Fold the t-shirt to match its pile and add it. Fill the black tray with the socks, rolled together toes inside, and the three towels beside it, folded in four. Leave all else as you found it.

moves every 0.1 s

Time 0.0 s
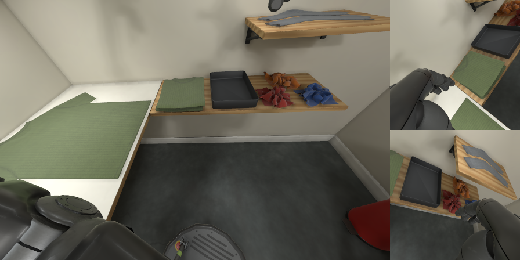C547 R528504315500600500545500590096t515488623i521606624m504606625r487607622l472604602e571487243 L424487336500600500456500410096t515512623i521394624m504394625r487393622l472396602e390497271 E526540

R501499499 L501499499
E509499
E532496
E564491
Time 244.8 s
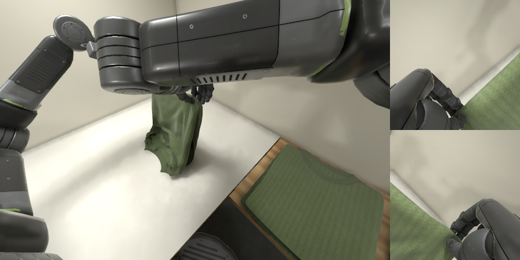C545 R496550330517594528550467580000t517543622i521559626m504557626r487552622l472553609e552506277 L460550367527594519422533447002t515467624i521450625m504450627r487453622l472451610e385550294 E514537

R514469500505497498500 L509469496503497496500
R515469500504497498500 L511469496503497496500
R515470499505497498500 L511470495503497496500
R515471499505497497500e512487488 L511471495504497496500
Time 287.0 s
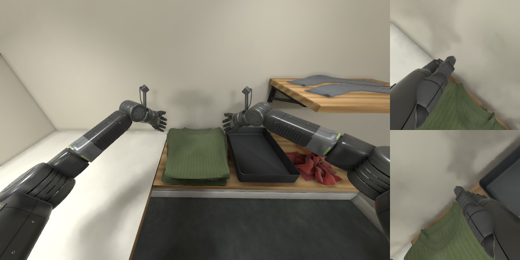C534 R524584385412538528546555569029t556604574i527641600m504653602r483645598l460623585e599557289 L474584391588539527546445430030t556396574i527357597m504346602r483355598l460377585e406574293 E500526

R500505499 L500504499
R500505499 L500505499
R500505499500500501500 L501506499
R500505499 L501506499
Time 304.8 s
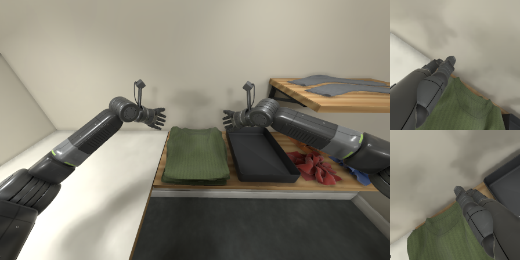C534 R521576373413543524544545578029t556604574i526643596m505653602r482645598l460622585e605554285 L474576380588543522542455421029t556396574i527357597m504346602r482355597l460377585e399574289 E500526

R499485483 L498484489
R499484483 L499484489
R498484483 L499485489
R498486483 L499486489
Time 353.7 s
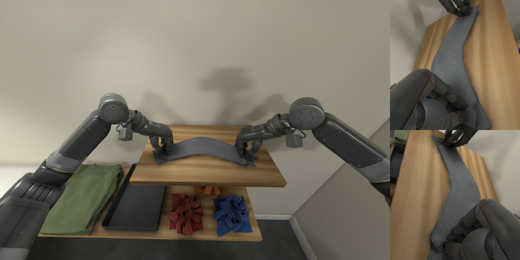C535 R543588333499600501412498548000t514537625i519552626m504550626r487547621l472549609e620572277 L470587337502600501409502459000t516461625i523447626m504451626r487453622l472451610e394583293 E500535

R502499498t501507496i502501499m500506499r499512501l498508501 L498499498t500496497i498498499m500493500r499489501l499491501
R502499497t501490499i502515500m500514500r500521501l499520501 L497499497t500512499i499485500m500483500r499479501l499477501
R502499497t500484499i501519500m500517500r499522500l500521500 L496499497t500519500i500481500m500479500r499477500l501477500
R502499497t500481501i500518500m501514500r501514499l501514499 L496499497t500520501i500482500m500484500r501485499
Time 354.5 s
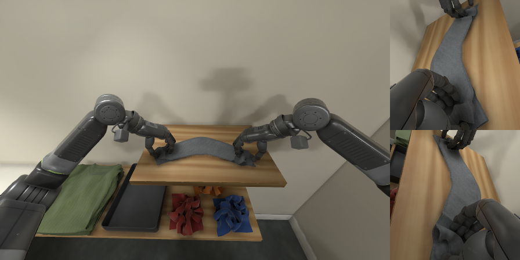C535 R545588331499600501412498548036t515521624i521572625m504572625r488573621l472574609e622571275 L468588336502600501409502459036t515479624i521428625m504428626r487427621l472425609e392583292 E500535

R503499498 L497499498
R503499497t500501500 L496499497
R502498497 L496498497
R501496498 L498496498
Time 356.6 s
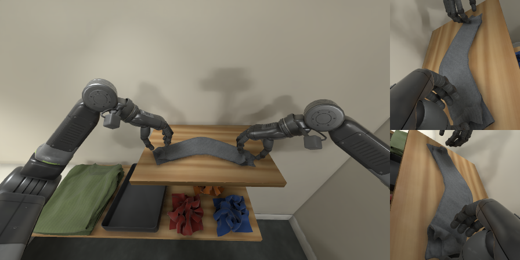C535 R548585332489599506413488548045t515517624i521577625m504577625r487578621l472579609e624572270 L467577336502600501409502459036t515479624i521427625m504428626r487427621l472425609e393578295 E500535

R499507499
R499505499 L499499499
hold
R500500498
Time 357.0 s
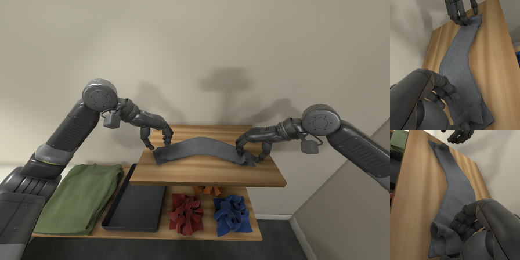C535 R548588332489599506413488548045t515517624i521577625m504577625r487578621l472579609e625573269 L467578336502600501409502459036t515479624i521427625m504428626r487427621l472425609e393578295 E500535

hold
hold
hold
R499500499
hold
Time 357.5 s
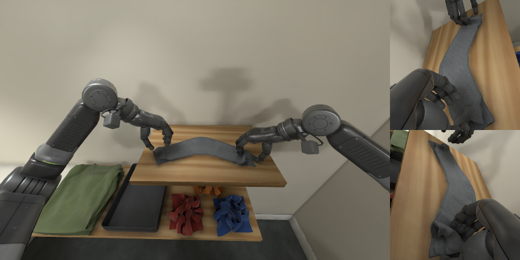C535 R548588332490599506413488548045t515517624i521577625m504577625r487578621l472579609e625573269 L467578336502600501409502459036t515479624i521427625m504428626r487427621l472425609e393578295 E500535

R499501499
R499502499
R499502499
R499502499
hold
Rt500499500
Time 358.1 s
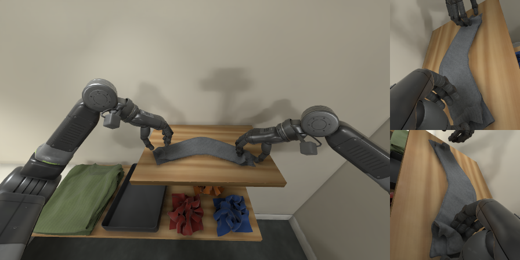C535 R548589332490599506413488548045t515517624i521577625m504577625r487578621l472579609e625573269 L467578336502600501409502459036t515479624i521427625m504428626r487427621l472425609e393578295 E500535

hold
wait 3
R499502499499500498500
R499502500498500495500
R499502500t500499501
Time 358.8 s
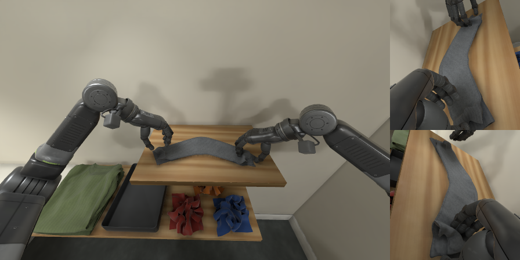C535 R548589332493600504413492548045t515517624i521577625m504577625r487578621l472579609e624573271 L467578336502600501409502459036t515479624i521427625m504428626r487427621l472425609e393578295 E500535

Rt499499501
hold
hold
R499502499t499505500i500496501m500495500r500495500l500496500
R497502500t500506500
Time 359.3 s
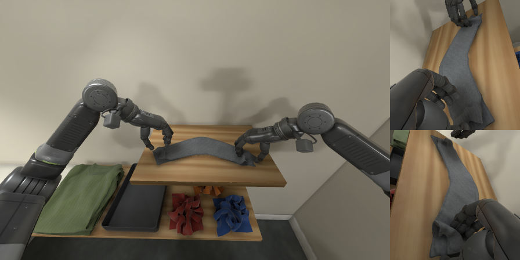C535 R547589332494600504413493548045t515517625i521576625m504576625r487577621l472579609e623573272 L467577336502600501409502459036t515479624i521427625m504428626r487427621l472425609e393578295 E500535

R496502501i500495500m500495500r500495500l500496500
R496502501i500494500m500495500r500495500l500496500
R496502501t500507500i500493500m500495500r500495500l500496500
R496502501t500507499m500495500r500495500l500496500
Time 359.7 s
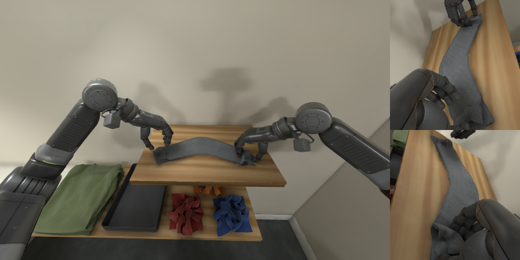C535 R546589333495600504412493548035t515520625i521570626m504570625r487570621l472573609e623573273 L467577336502600501409502459036t515479624i521427625m504428626r487427621l472425609e393578295 E500535

R496502501t500508499i500493500m500495500r500495500l500495500
R496502501t500507499i500493499m500495500r500495500l500495500
R497502501t500505500i500493500m500495500r500495500l500495500
R497501501t500504500i500493500m500495500r500495500l500494500
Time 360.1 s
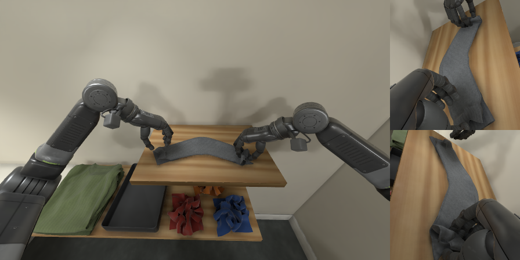C535 R545589333494600504412493548020t515528624i521562626m504563625r487564621l472567609e622574274 L467578336502600501409502459036t515479624i521427625m504428626r487427621l472425609e393578295 E500535

R497501500t500504500i500494500m500495500r500495500l500494500
R497502500t500505500i500493499m500495500r500495500l500494500
R497502500t500505500i500493499m500495500r500495500l501494500
R498502500t500505500i500493499m500495500r500495500l501494500
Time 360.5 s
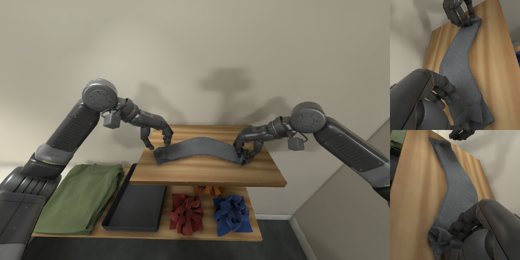C535 R544589334494600504413493548009t515532625i521556626m504557625r487558622l472560610e621574275 L467578336502600501409502459036t515479624i521427625m504428626r487427621l472425609e393578295 E500535

Rt500505500i500494500m500495500r500495500l500494500
R500501499t500506499i500494499m500495500r500495500l500494500
Rt500507499i500493498m500495500r500495500l500494500
Rt500505499m500494499r500495500l500495500
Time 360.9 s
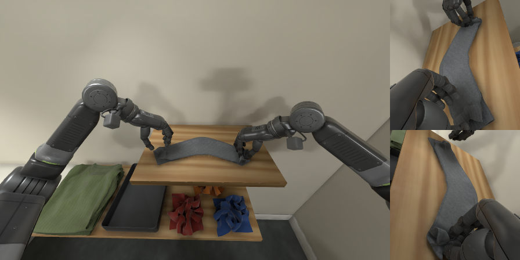C535 R543589334494600504413493548004t515533625i522552626m504553626r487552622l472552610e621574276 L467577336502600501409502459036t515479624i521427625m504428626r487427621l472425609e393578295 E500535

Rt500504499i499498499m500494499r500495500
Rt501513496i499494498m500497498
Rt502522493i498490496m501495497
R500502499499500500500t503528489i498486494m501494496
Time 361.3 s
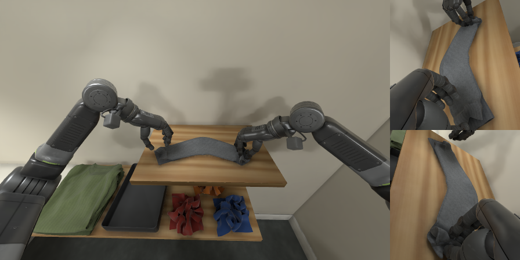C535 R543589334494600504412493548003t515533625i521551626m504551626r487547622l472549610e621574276 L467578336502600501409502459036t515479624i521427625m504428626r487427621l472425609e393578295 E500535

hold
hold
hold
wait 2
R500498499498500497500
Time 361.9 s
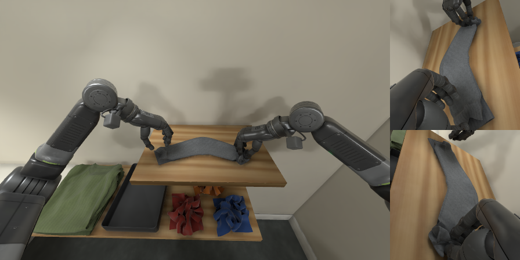C535 R543589334494600503412493548001t514535625i519551626m504551625r487547622l472549610e621574276 L467578336502600501409502459036t515479624i521427625m504428626r487427621l472425609e393578295 E500535

R499494500496500493500
R497489502495500490500
R494486503494500488500
R493485503493500487500
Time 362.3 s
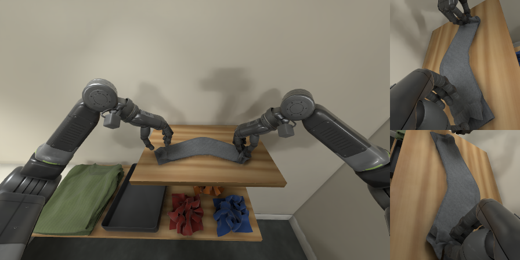C535 R542585335508600495413509548001t514535625i519551626m504551625r487547622l472549610e616570283 L467578336502600501409502459036t515479624i521427625m504428626r487427621l472425609e393578295 E500535

R492486503493500486500
R491488503493500486500
R489489504493500486500
R488491505493500486500
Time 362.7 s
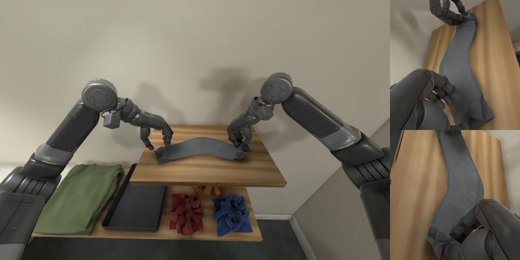C535 R540581337526595485416530546001t514535625i519551626m504551625r487547622l472549610e606564295 L467577336502600501409502459036t515479624i521427625m504428626r487427621l472425609e393578294 E500535

R487493506493500486500e473477521
R487497506493500486500e473473518
R488499506494500487500e475473515
R488502506494500487500e473476514
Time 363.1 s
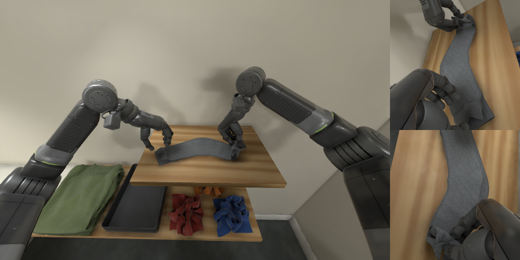C535 R535581339543587476424550542001t514535625i519551626m504551625r487547622l472549610e595555302 L467578336502600501409502459036t515479624i521427625m504428626r487427621l472425609e393578294 E500535

R488503506493500487500e471478513
R489504505494500488500e472480511
R490504504495500490500e477481507
R493504503497500493500e482486505
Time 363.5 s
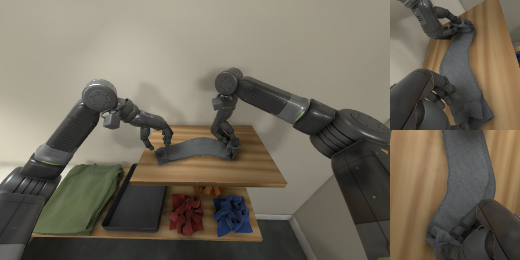C535 R532582341556576469433565537001t514535625i519551626m504550625r487547622l472549610e585546306 L467578335502600501409502459036t515479624i521427625m504428626r487427621l472425609e393578294 E500535

R495503502498500495500e486492504
R498501500499500497500e492495502
hold
hold
hold
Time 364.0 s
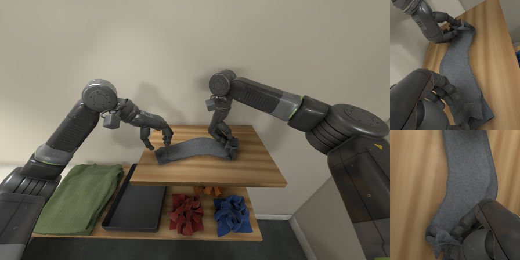C535 R531582342559574468436568536001t514535625i519551626m504550625r487547622l472549610e581543307 L467578335502600501409502459036t515479624i521427625m504428626r487427621l472425609e393578294 E500535

R501499499
hold
hold
R502500499
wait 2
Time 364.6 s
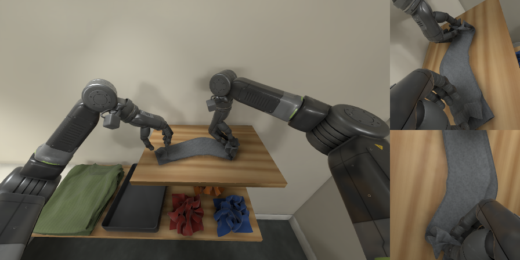C535 R531583342559574468435567536001t514535625i519551626m504550625r487547622l472549610e581543307 L467578335502600501409502459036t515479624i521427625m504428626r487427621l472425609e393578294 E500535

hold
R498499500
R495500502499500499500e491494502
R493501503498499498500e486491503
R492502504498499497500e484491503
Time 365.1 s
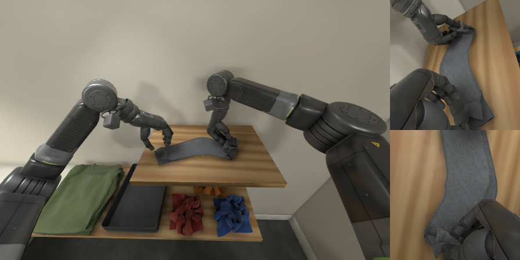C535 R529583343560573467436569535001t514535625i519551626m504550625r487547622l472549610e578541308 L467578335502600501409502459036t515479624i521427625m504428626r487427621l472425609e393578294 E500535

R492504504
R492504503499500498500
R494505502
R496505501500500499500
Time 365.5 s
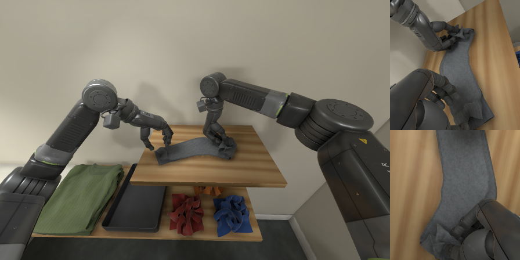C535 R526585345562570466438571533001t514535625i519551626m504550625r487547622l472549610e573541309 L467578335502600501409502459036t515479624i521427625m504428626r487427621l472425609e394578294 E500535

R498505501500500499500
R498504500
hold
hold
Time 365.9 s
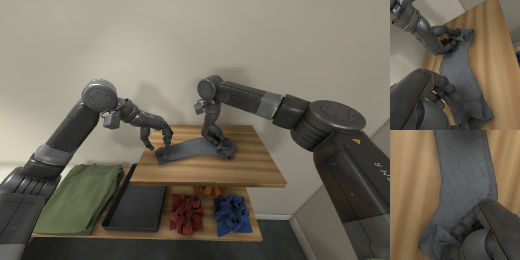C535 R525587345563569466439572533001t514535625i519551626m504550625r487547622l472549610e572542310 L467578335502600501409502459036t515479624i521427625m504428626r487427621l472425609e393578294 E500535

hold
R502498499
Rt503519493i502492497m500499499r500505500l500504500
R502497499t502505497i502506500m500508500r499514501l499509500
R501497499t501496499i502513501m500512500r500516500l500514500
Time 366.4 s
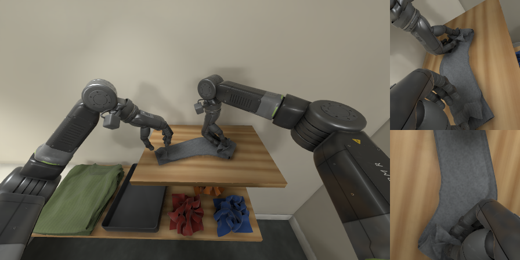C535 R525586345563570466439572533002t515536624i521553626m504553625r487552622l472553610e572542310 L467578335502600501409502459036t515479624i521427625m504428626r487427621l472425609e393578294 E500535

R500496500t500493500i500512499m500512500
R498496500t500491501i500510499m500509501r501507499
R497496500t500496501i500504500m500504501l501505500
R497496500t500499500i500501500e494494500
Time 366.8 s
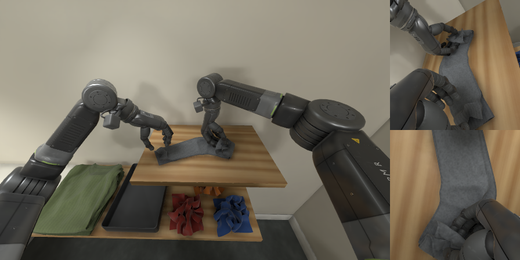C535 R525585346563570466439572533021t515529624i521565625m504565625r488564621l472564610e571541310 L467578335502600501409502459036t515479624i521427625m504428626r487427621l472425609e393578294 E500535

R498497500i500499500
hold
Ri500499500m500499500
hold
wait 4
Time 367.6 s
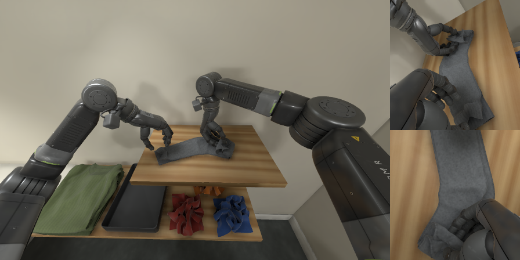C535 R524584346563570466439572533020t515529624i521564625m504564626r488565621l473567610e570540310 L467578335502600501409502459036t515479624i521427625m504428626r487427621l472425609e394578294 E500535

R498496500
R496493502
R494491503
R494492502
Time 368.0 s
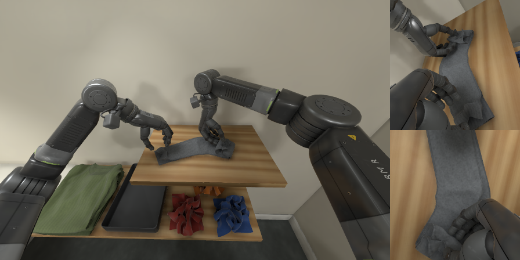C535 R522582347563570466439572533020t515529624i521564625m504564626r488565621l473567610e567539310 L467578335502600501409502459036t515479624i521427625m504428626r487427621l472425609e394578294 E500535

R496494501
hold
hold
hold
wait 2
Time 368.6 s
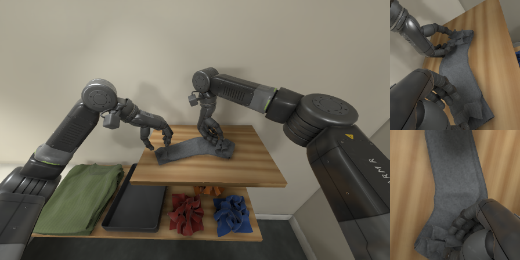C535 R521581348563570466439572533020t515529624i521564625m504564626r488565621l473567610e566538310 L467578335502600501409502459036t515479624i521427625m504428626r487427621l472425609e393578294 E500535

R501496498501500503500t500497500i500503500m500503500r500503500l500503500
R502492498503500506500t500491500i500509500m500509500r500508500l500509500
R503488498505500509500t500486500i500514500m500514500r500512500l500513500
R504486497507500512500t500483500i500517500m500515500r500516500l500515500
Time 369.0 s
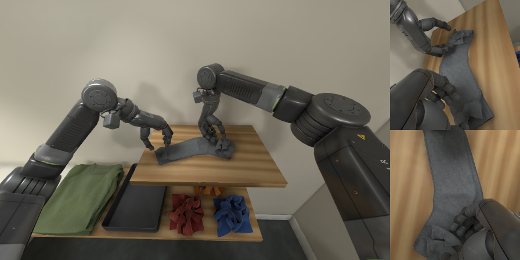C535 R521579348557576469433565536041t515519624i521575625m504575626r488575621l473577610e570538309 L467578335502600501409502459036t515479624i521427625m504428626r487427621l472425609e394578294 E500535

R505485497507500514500t500485500i500515500m500515500r500514500l501512500
R505487497507501514500t500490500r500511500
R505490497507501513500
R505493497507500513500l499503499e528504491
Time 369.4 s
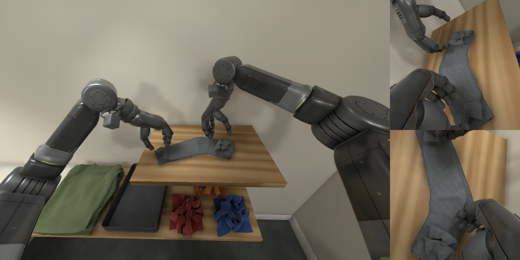C535 R522575347543587476424549542065t515507624i521587625m504587626r488587621l473587610e581538306 L467578335502600501409502459036t515479624i521427625m504428626r487427621l472425609e393578294 E500535

R505496497507500513500l499503499e528505490
R505498496507500514500
R506499496507500514500
R507498496507500514500
